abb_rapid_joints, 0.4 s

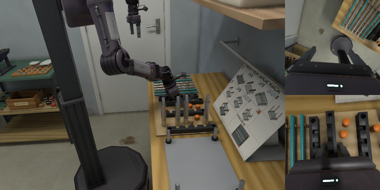R joints -2 20 -39 78 17 -49 50, 447 -199 28, 44 -18 -88, -37 -93 0, 44. L joints 105 61 -118 125 -74 -2 152, 372 244 333, 0 0 -100, 0 -100 0, 110. Torso joints 945. Base. Camera -86 -1015 634, 30 81 -49, 92 -39 -8
T_ROB_R: MoveAbsJ [-1.9,20.3,-39.1,77.9,17.3,-49.2,50.1], vmax, fine, tool0;
T_ROB_R: g_MoveTo 44.4;
T_ROB_L: MoveAbsJ [105.3,61.0,-118.2,125.2,-73.7,-2.3,152.0], vmax, fine, tool0;
T_ROB_L: g_MoveTo 110.0;
Set_torso [945.0];
Set_base [0.0,0.0,0.0];

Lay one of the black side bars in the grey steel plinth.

T_ROB_R: MoveAbsJ [-2.0,20.4,-39.0,77.8,17.2,-48.6,50.3], vmax, fine, tool0;
T_ROB_R: g_MoveTo 21.4;
Set_base [-0.1,-0.1,0.0];
